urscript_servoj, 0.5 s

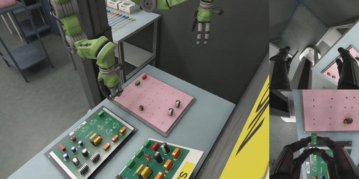R joints 10 -21 23 114 112 158 98, 350 -243 71, 0 1 -100, 100 6 0, 8, tips 19 -12 145, 18 12 145, -18 4 146, -18 -5 146. L joints 14 -16 76 58 105 165 -139, 472 294 191, 0 0 -100, 64 -77 0, 126, tips 18 74 147, 18 -74 147, -18 -74 147, -18 74 147. Torso joints 825. Base. Camera 829 -576 682, -49 50 -71, 73 68 -3
servoj([0.1784, -0.3608, 0.4007, 1.9861, 1.9631, 2.7499, 1.7153]) # right
rq_move(239) # right
set_thumb([0.019, -0.012, 0.145]) # right
set_index([0.018, 0.012, 0.145]) # right
set_middle([-0.018, 0.004, 0.146]) # right
set_ring([-0.018, -0.005, 0.146]) # right
servoj([0.2441, -0.2826, 1.3295, 1.0187, 1.8363, 2.8743, -2.4237]) # left
rq_move(0) # left
set_thumb([0.018, 0.074, 0.147]) # left
set_index([0.018, -0.074, 0.147]) # left
set_middle([-0.018, -0.074, 0.147]) # left
set_ring([-0.018, 0.074, 0.147]) # left
set_torso([0.825])
set_base([0.000, 0.000, 0.0000])

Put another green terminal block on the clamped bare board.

servoj([0.5323, -0.2387, 0.4306, 1.8107, 2.0098, 2.6808, 1.4158]) # right
rq_move(255) # right
set_thumb([0.019, 0.019, 0.125]) # right
set_index([0.018, -0.030, 0.114]) # right
set_middle([-0.018, -0.040, 0.108]) # right
set_ring([-0.018, 0.039, 0.109]) # right
servoj([0.2435, -0.2835, 1.3303, 1.0189, 1.8353, 2.8743, -2.4236]) # left
set_base([0.000, 0.000, -0.0002])
